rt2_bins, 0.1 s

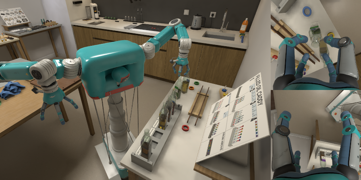R 331 -392 1140, 0 0 -100, 0 100 0, 126, tips 0 -73 123, 72 0 123, 0 72 123, -72 0 123. L 248 424 1071, 0 0 -100, -79 -61 0, 51, tips 0 32 123, 33 0 123, 0 -32 123, -33 0 123. Base. Camera 974 -359 1627, -72 40 -57, 50 87 -2

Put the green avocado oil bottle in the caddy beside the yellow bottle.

0 128 128 128 128 128 128 0 128 128 128 128 128 128 128 128 128 128 128 128 129 129 125 128 128 128 163 128 124 128 123 128 128 128 133 128 133 128 128 128 128 128
